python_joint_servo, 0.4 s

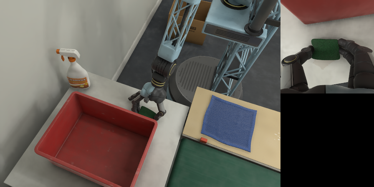R joints -66 48 6 108 -8 0 89, 296 708 30, 8 41 -91, 98 -21 -1, 73, tips 0 -53 176, 30 42 178, 0 44 178, -30 116 163. Torso joints 473. Camera 163 1218 1014, 17 -52 -84, -93 -37 3
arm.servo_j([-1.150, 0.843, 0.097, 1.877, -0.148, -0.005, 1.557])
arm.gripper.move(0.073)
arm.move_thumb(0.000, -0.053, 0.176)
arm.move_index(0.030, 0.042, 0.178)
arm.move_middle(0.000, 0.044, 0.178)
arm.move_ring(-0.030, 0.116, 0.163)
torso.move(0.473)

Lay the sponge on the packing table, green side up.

arm.servo_j([-1.128, 0.809, 0.096, 1.979, -0.148, -0.076, 1.539])
arm.gripper.move(0.059)
arm.move_thumb(0.000, -0.049, 0.176)
arm.move_index(0.030, 0.040, 0.178)
arm.move_middle(0.000, 0.039, 0.178)
arm.move_ring(-0.030, 0.117, 0.163)
